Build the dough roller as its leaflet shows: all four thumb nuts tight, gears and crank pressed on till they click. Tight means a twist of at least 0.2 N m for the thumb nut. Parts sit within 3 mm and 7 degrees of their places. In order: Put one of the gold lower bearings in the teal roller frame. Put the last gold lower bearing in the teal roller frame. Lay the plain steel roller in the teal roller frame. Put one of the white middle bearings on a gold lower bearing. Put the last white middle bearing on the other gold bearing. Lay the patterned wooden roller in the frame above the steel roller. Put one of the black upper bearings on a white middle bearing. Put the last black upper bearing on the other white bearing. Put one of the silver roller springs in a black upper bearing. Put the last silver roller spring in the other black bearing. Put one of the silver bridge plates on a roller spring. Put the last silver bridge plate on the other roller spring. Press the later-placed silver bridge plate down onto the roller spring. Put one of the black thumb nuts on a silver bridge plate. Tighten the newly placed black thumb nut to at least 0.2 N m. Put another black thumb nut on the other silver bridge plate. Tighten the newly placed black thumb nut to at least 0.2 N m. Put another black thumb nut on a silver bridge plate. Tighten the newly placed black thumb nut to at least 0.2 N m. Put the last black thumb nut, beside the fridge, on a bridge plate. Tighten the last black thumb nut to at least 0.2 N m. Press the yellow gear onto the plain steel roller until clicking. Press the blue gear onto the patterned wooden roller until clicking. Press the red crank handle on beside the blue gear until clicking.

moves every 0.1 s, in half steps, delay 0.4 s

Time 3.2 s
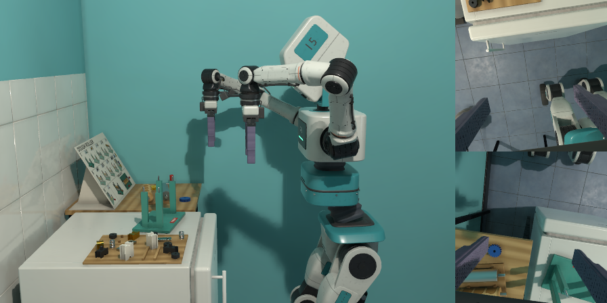C511 R488587742500600500499500400128e534541797 L521583642500600500501500600128e581516596

hold
B500500502
B500500507
B500500515
B500500523
B500500530
R500500497 L501500499 B500500536
B500500543
B500500549
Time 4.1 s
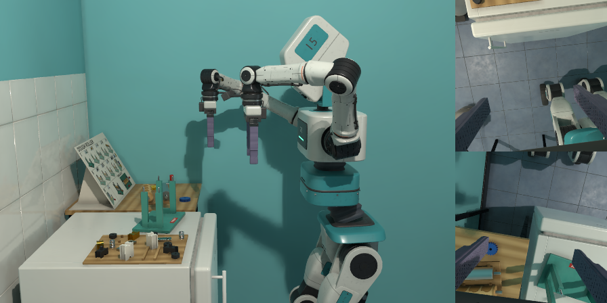C511 R486587736500600500503500400128e530541794 L524583638500600500497500600128e585516595

B500500555
B500500560
L501500499 B500500565
B500500569
B500500573
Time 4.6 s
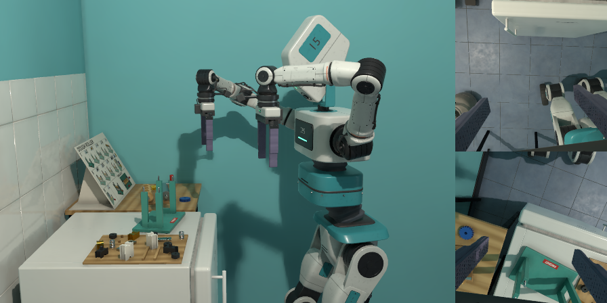C511 R483587714500600500521500402128e516541778 L537583624500600500480500598128e605516592

B500500576
R500500497 B500500579
B500500580
B500500581
B500500582
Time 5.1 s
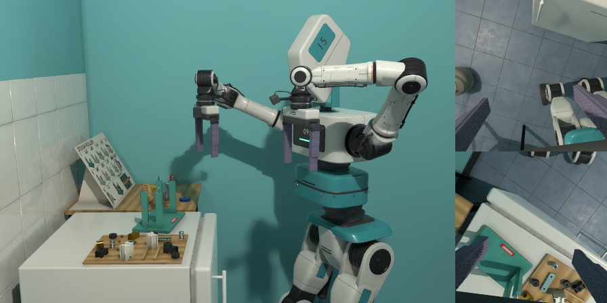C511 R486587680500600500546500411128e500541750 L562583608500600500454500589128e637516595

B500500582
B500500580
B500500578
B500500576
B500500574
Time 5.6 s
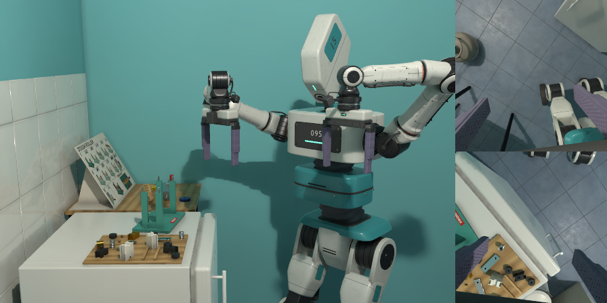C511 R501587642500600500572500430128e492541714 L596583598500600500428500570128e670516609

B500500570
R499500501 B500500566
B500500561
B500500555
B500500550
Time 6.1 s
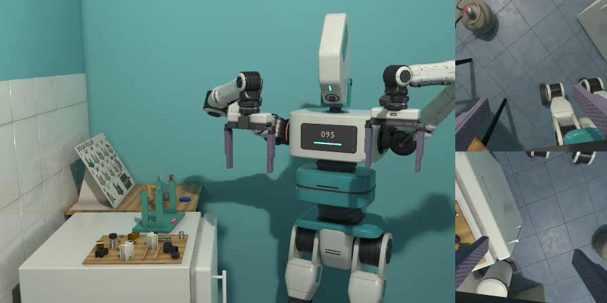C511 R524587613500600500589500454128e495541679 L628583598499600500411499546128e696516631

B500500544
L499500499 B500500537
R499500501 B500500530
B500500524
B500500517
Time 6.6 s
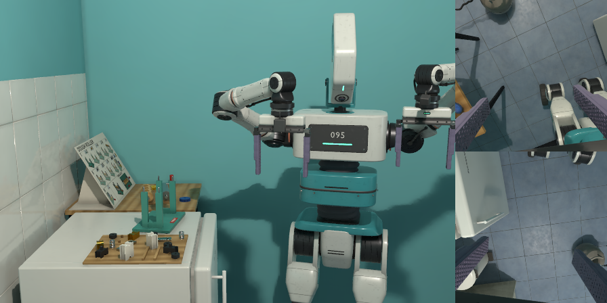C511 R545587598500600500596500473128e503541656 L650583604499600500404500527128e710516650

R499500501 L497500500 B500500509
B502500500
B510500491
R499500499 B522500482
B534499473
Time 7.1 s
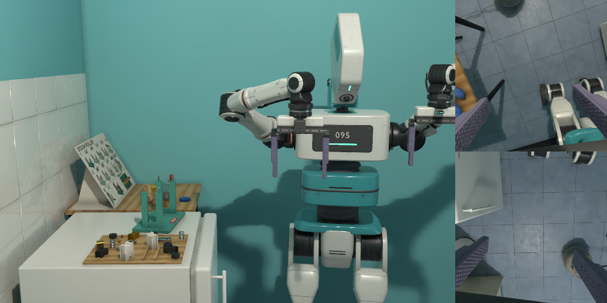C511 R554587593500600500598500481128e507541648 L658583608500600500402500519128e714516658

B544498464
R496502498 B552498457
B558498452
L499500499 B562497450
B563497449
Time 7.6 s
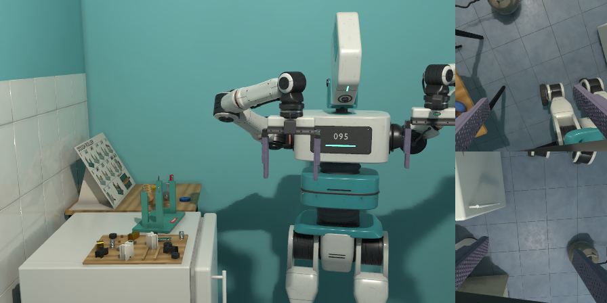C511 R542587585500600500596500473128e500541643 L646583591500600500404500527128e706516636

L497500500 B562497449
B558497452
B552498457
B544499463
B535499471
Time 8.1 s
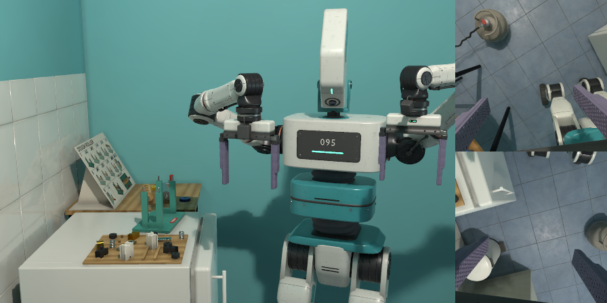C511 R509587567500600500589500455128e480541633 L613583553500600500411500545128e681516586

B524499480
L503498503 B512500490
R504498502 L506498503
hold
hold
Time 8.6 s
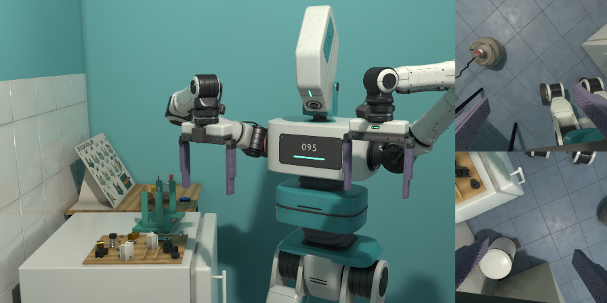C511 R486587559500600500583500444128e465541629 L587583532500600500417500556128e658516556

hold
hold
L500500500
hold
hold
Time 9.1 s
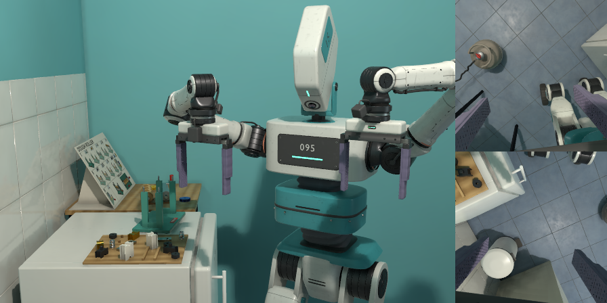C511 R486587559500600500583500444128e465541629 L587583531500600500418500557128e658516556

hold
R501502499
R504506499499502496500
R510512499498506489500
R514518498496510484500
R519522496496512481500
R523524495497516476500e478538512
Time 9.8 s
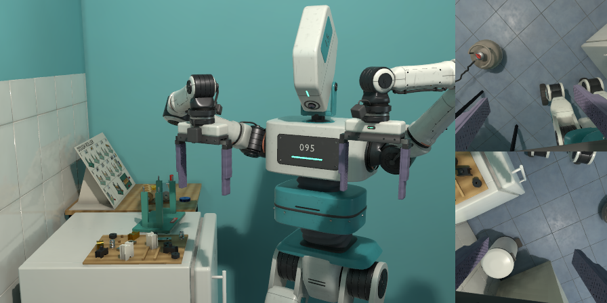C511 R486587559501600500582499443128e465541629 L587583531500600500418500557128e658516555

R527526497495520472500e474546516
R528526498497524467500e474548522
R531522498497528462500e474552524
R531520498497532459500e472558534
R530516500500536456500e473562539
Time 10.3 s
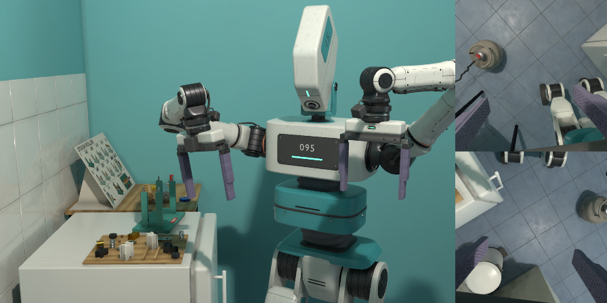C511 R492594558521598494571481433128e460550632 L587583531500600500418500557128e658516555

R525508501503540451500e476564544
R520502501506544448500e478564553
R513496502509548448500e482564560 Le500500500
R504490504512550445500e486562570
R493486507515552443500e492560573
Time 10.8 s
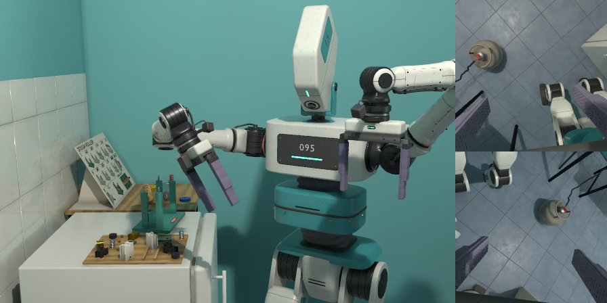C511 R500598558554582481533459415128e452566641 L587583531500600500418500557128e658516555

R481482506519554441500e497552579
R471480510522554439500e502544585
R461480514525554439500e506532589
R453480517526554440500e511518591
R447482519528552439500e516512591
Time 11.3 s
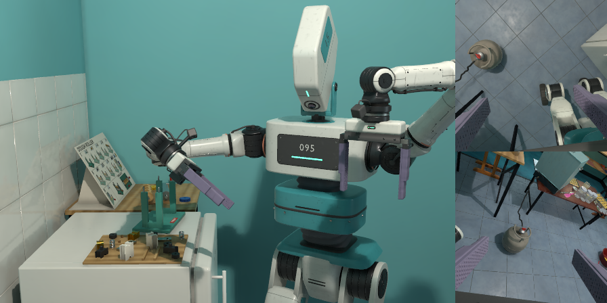C511 R500595559574551457467471410128e449582661 L587583531500600500418500557128e658516555

R444486522529550440500e519500586
R440492526532548446500e521482581
R439500532533546453500e524470579
R439510537533542462500e526458572
R442522543534534472500e525446562
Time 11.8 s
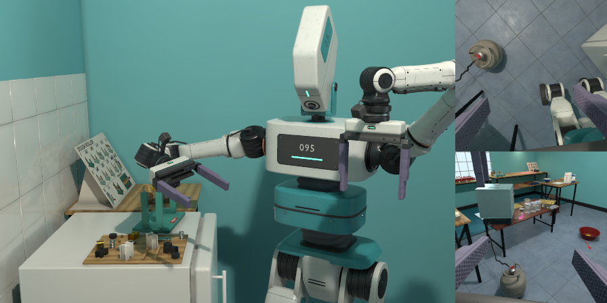C511 R486590564566524429425526440128e452586686 L587583531500600500418500557128e658516555

R446530550536528486500e524436549
R451538556540520496500e523428536 Le501500499
R457542562544514506500e519422521
R461548566549510512500e519412512
R464542564550506516500e516412496
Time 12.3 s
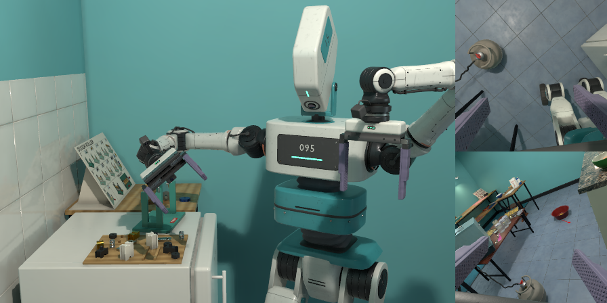C511 R469594575544532416424563485128e459573705 L587583531500600500418500557128e658516555

R468538560549504517500
R474532554547502519500
R480526549547500519500e509426462
R483522540545498519500e505436455
R486516532540498517500e505442452
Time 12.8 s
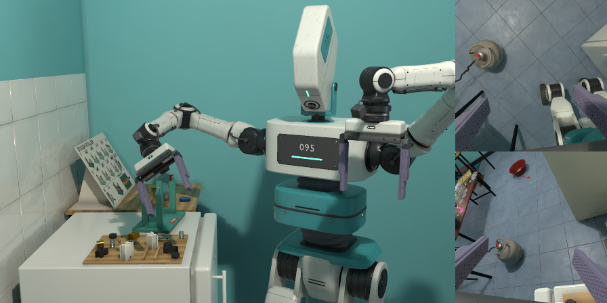C511 R459605592530570435417553519128e464550706 L587583531500600500418500557128e658516555

R489512526538498517500e505448449
R494510520533498515500e503456448
R495508513529498514500e503464448
R497508508526496514500e503472451
R500506506522496512500e502480458
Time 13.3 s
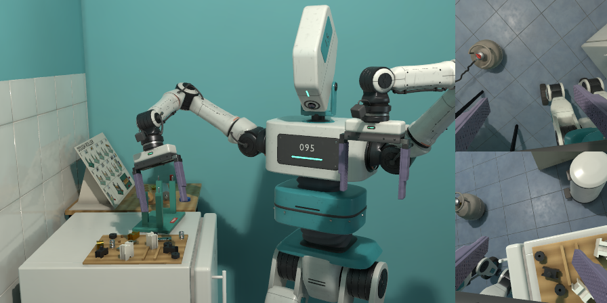C511 R454611603516594470410527535128e465533694 L587583531500600500418500557128e658516555

R500504503518498511500
R501504501514498509500e501486466
R503502500511498506500
R503502500507498505500e498498483
R500502500506498503500
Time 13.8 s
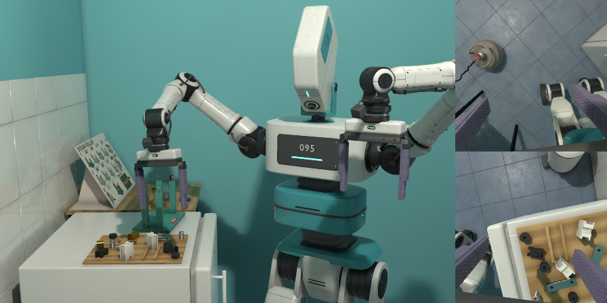C511 R454613605504600493407506536128e466525680 L587583531500600500418500557128e658516555

hold
hold
R486510521499500501460
R471522543499500501460
R455534563499500499460
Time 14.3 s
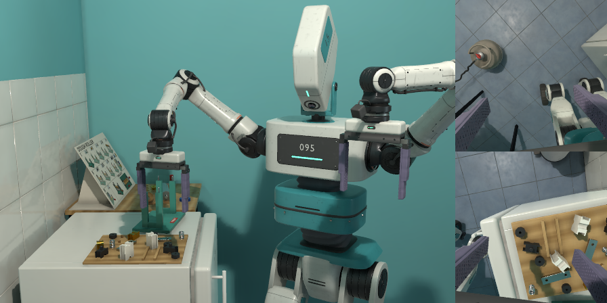C511 R454613605500600501406500535128e466524675 L587583531500600500418500557128e658516555

R443542580
R439546587501500501460
R440546588501500501460
R440546588501500501463
R437548588
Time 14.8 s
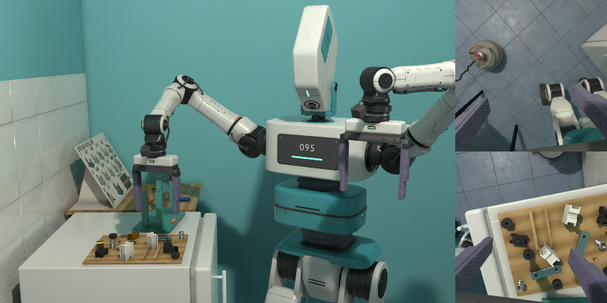C511 R445620618501600499406501535094e464532688 L587583531500600500418500557128e658516555

R439546587
R443546583
R461546558
R479544530
R491528511
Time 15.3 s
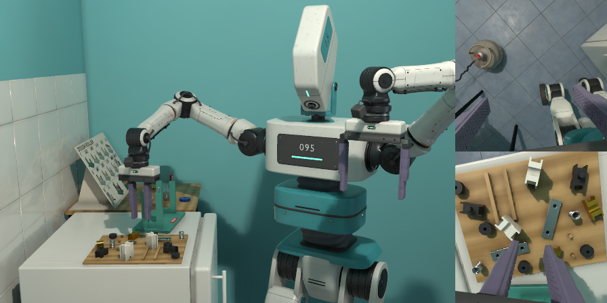C511 R429632640500600499406501535038e464543702 L587583531500600500418500557128e658516555

R497510503
R500502500
hold
hold
hold
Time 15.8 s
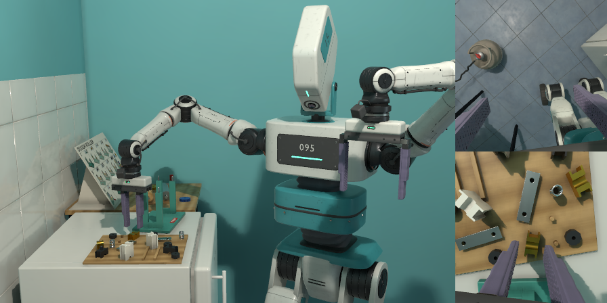C511 R422643650500600499406500535038e465548706 L587583531500600500418500557128e658516555

R499516501
R497532500
R500536500
R500532500
R500520500
hold
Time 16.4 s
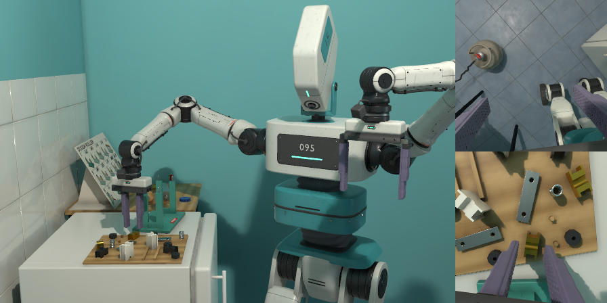C511 R422645650500600500406500535038e464550706 L587583531500600500418500557128e658516555

hold
R500498500500500500462
hold
hold
hold
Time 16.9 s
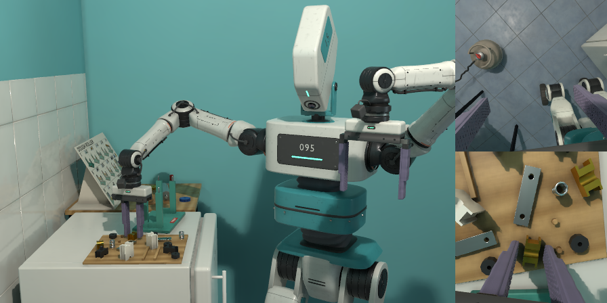C511 R422651650500600500406500535038e463552705 L587583531500600500418500557128e658516555

hold
hold
R500468500
R500434500
R500400500
R503382503500504500500
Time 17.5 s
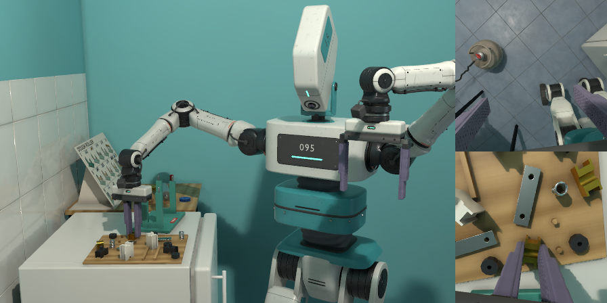C511 R422650650500600500406500535021e463552705 L587583531500600500418500557128e658516555

R509378513501526499500
R517388528501550499500
R525418542500572500500
R531446551499588499500
R530466554499594499500e563444507
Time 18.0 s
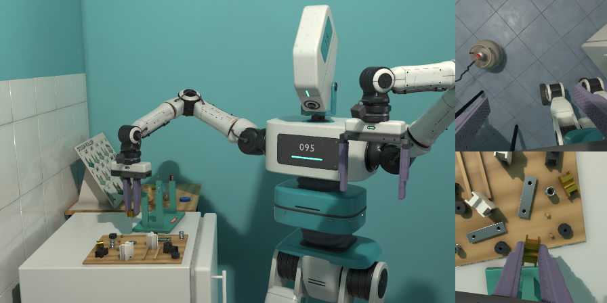C511 R423624651499600500410500543021e470539707 L587583531500600500418500557128e658516555

R532476552501596499500e559458511
R532484552501594499500e548490529
R531496551501588499500e536520545
R520522536500562500500e520522533
R511542517501532499500e502512511
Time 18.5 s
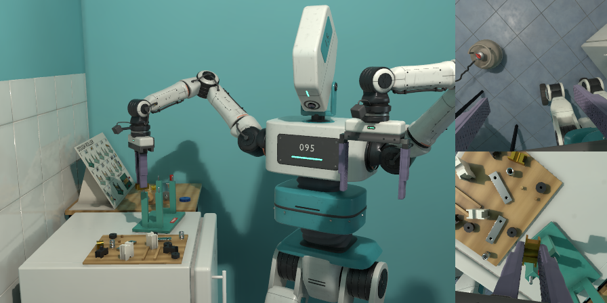C511 R430609665499600499470500595021e487524712 L587583531500600500418500557128e658516555

R504532507501514499500
R500514503
R500502500
hold
hold
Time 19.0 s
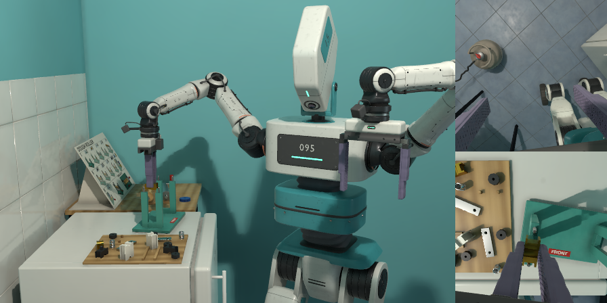C511 R435614673500600500519500598021e492527719 L587583531500600500418500557128e658516555

hold
R500508500500498500500
R497516500
R497524500500498500500
R500532500
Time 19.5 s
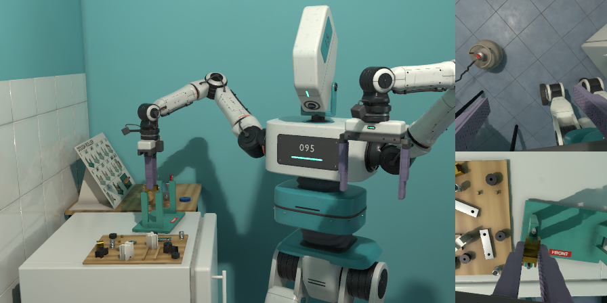C511 R435615673500600500519500598021e492527718 L587583531500600500418500557128e658516555

R501552499
R500570500
R500580500
R500580500
R500566500
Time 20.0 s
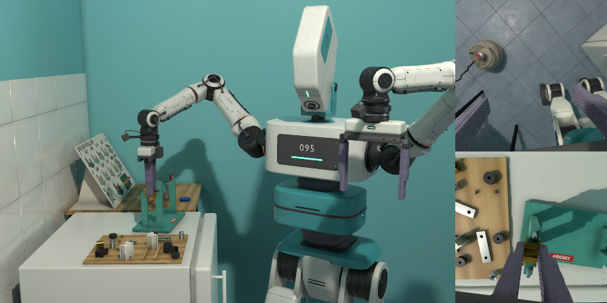C511 R435623673500600500518500598021e489529718 L587583531500600500418500557128e658516555

R500550500
R500526500
R500506500
hold
hold
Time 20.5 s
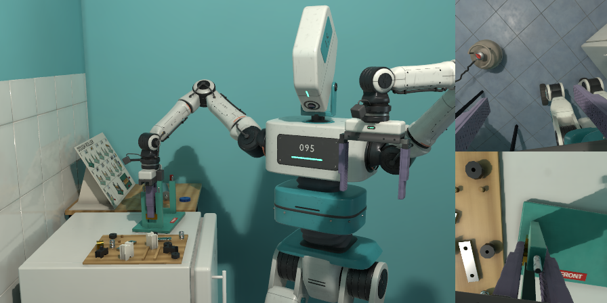C511 R435642673500600500518500598021e482534717 L587583531500600500418500557128e658516555

R500500500500500500514
R500500500500500500509
hold
hold
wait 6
R500472500
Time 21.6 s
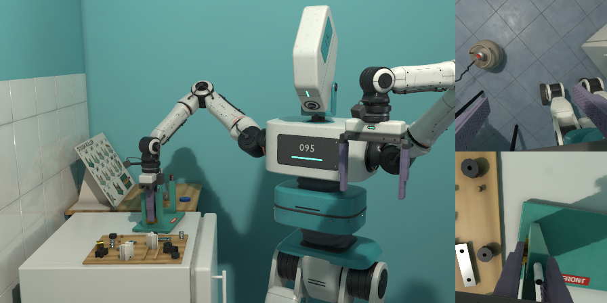C511 R435644673500600500518500598030e481535716 L587583531500600500418500557128e658516555

R500438500
R500408500
R500390500
R499380499500502500500e538476509
R495386491500506500500
R473416468500524497500
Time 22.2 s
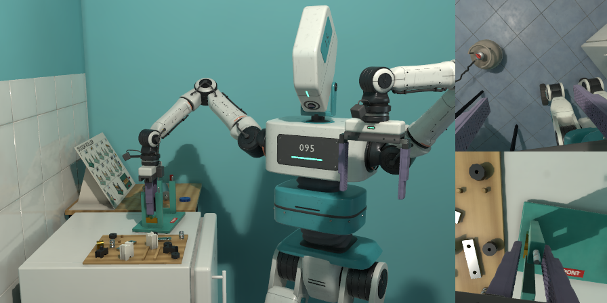C511 R435631673499600500518500598030e486531717 L587583531500600500418500557128e658516555

R450458440500544497500
R438512424500554497500
R434554422500558500500
R434572422499558501500
R434574422499556501500
